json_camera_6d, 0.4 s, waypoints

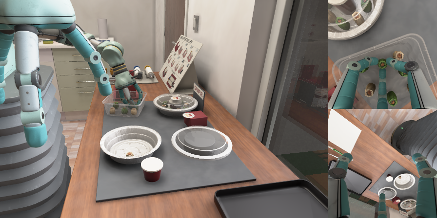R -146 -9 288, -2 91 41, -29 -40 87, 142, tips 0 -82 147, 71 41 147, -71 41 147. L -129 -17 990, 35 92 20, 0 21 -98, 22, tips 0 18 146, 17 -10 146, -17 -9 146. Base. Camera 425, 2 -91 -41
{"right": {"position": [-0.146, -0.009, 0.288], "rotation": [-0.958, 0.099, -0.269, -0.285, -0.396, 0.873], "gripper": 0.142, "thumb": [0.000, -0.082, 0.147], "index": [0.071, 0.041, 0.147], "middle": [-0.071, 0.041, 0.147]}, "left": {"position": [-0.129, -0.017, 0.990], "rotation": [0.937, -0.341, -0.070, 0.005, 0.214, -0.977], "gripper": 0.022, "thumb": [0.000, 0.018, 0.146], "index": [0.017, -0.010, 0.146], "middle": [-0.017, -0.009, 0.146]}, "base": [0.000, 0.000, 0.000]}

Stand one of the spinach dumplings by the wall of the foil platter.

{"right": {"position": [-0.146, -0.009, 0.288], "rotation": [-0.958, 0.098, -0.269, -0.285, -0.397, 0.872], "gripper": 0.142, "thumb": [0.000, -0.082, 0.147], "index": [0.071, 0.041, 0.147], "middle": [-0.071, 0.041, 0.147]}, "left": {"position": [-0.130, -0.027, 0.986], "rotation": [0.937, -0.342, -0.070, 0.005, 0.214, -0.977], "gripper": 0.004, "thumb": [0.000, 0.015, 0.145], "index": [0.014, -0.008, 0.145], "middle": [-0.013, -0.007, 0.144]}, "base": [0.000, 0.000, 0.000]}
